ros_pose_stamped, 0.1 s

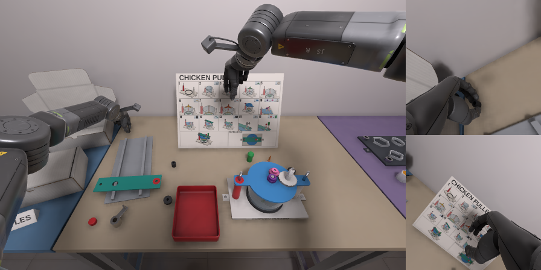R 599 -38 284, 5 1 -100, 98 18 5, 30, tips 14 24 124, 24 69 126, 6 69 126, -10 40 66, -22 39 60. L 698 426 21, 5 2 -100, -94 -34 -5, 14, tips 15 -32 124, 24 -61 125, 6 -62 125, -10 -40 67, -22 -39 59. Base. Camera 88 9 546, 75 6 -66, 8 -100 0
right_pose: {position: {x: 0.5995, y: -0.0381, z: 0.2840}, orientation: {x: 0.641, y: 0.767, z: 0.019, w: 0.017}}
right_gripper: {position: 0.0300}
right_thumb: {thumb_x: 0.0144, thumb_y: 0.0242, thumb_z: 0.1242}
right_index: {index_x: 0.0236, index_y: 0.0692, index_z: 0.1256}
right_middle: {middle_x: 0.0064, middle_y: 0.0691, middle_z: 0.1256}
right_ring: {ring_x: -0.0102, ring_y: 0.0402, ring_z: 0.0657}
right_little: {little_x: -0.0216, little_y: 0.0388, little_z: 0.0595}
left_pose: {position: {x: 0.6980, y: 0.4256, z: 0.0205}, orientation: {x: -0.818, y: 0.575, z: -0.013, w: 0.022}}
left_gripper: {position: 0.0140}
left_thumb: {thumb_x: 0.0153, thumb_y: -0.0324, thumb_z: 0.1241}
left_index: {index_x: 0.0239, index_y: -0.0613, index_z: 0.1251}
left_middle: {middle_x: 0.0060, middle_y: -0.0617, middle_z: 0.1248}
left_ring: {ring_x: -0.0098, ring_y: -0.0403, ring_z: 0.0665}
left_little: {little_x: -0.0217, little_y: -0.0389, little_z: 0.0593}
base: {forward: 0.0000, left: 0.0000, turn_left: 0.000}

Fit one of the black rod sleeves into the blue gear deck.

right_pose: {position: {x: 0.5993, y: -0.0380, z: 0.2841}, orientation: {x: 0.641, y: 0.767, z: 0.020, w: 0.017}}
right_gripper: {position: 0.0302}
right_thumb: {thumb_x: 0.0145, thumb_y: 0.0240, thumb_z: 0.1243}
right_index: {index_x: 0.0236, index_y: 0.0686, index_z: 0.1257}
right_ring: {ring_x: -0.0103, ring_y: 0.0403, ring_z: 0.0653}
right_little: {little_x: -0.0211, little_y: 0.0393, little_z: 0.0592}
left_gripper: {position: 0.0067}
left_thumb: {thumb_x: 0.0153, thumb_y: -0.0404, thumb_z: 0.1221}
left_index: {index_x: 0.0229, index_y: -0.0583, index_z: 0.1241}
left_middle: {middle_x: 0.0060, middle_y: -0.0587, middle_z: 0.1238}
left_ring: {ring_x: -0.0098, ring_y: -0.0403, ring_z: 0.0645}
left_little: {little_x: -0.0214, little_y: -0.0388, little_z: 0.0590}
base: {forward: 0.0000, left: 0.0001, turn_left: 0.000}
